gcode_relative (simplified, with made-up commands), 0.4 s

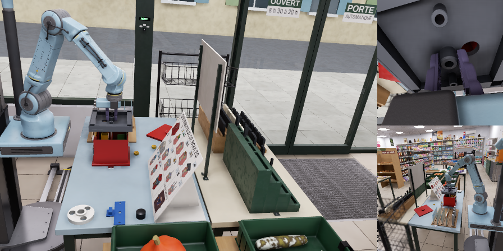R 427 -183 1006, 0 0 -100, -100 3 0, 24. Base. Camera 433 -1578 1625, 22 88 -42, 98 -20 9

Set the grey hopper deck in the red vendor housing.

G91 G1 X-0.5 Y0.1 Z-6.8 A-0.1 B-0.2 C-0.2 S0.0
